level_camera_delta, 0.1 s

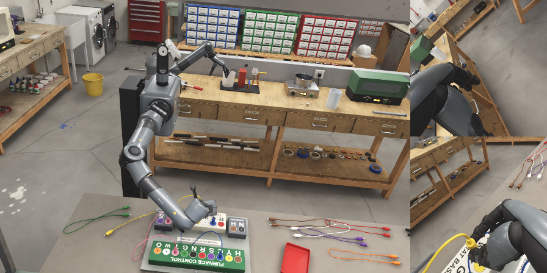R 62 1017 1037, -37 69 62, 92 19 34, 1, tips 16 34 124, 24 58 125, 6 45 63, -14 43 56. L 160 827 2167, 0 100 0, -100 0 8, 96, tips 17 13 122, 29 -106 123, 6 -107 125, -18 -107 121. Base. Camera 1185, 4 53 85, 100 -8 0

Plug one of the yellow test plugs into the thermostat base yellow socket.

R497499500500500500499t503510497i499490497m500500500r500500500 L496499500500500499500 B517500500
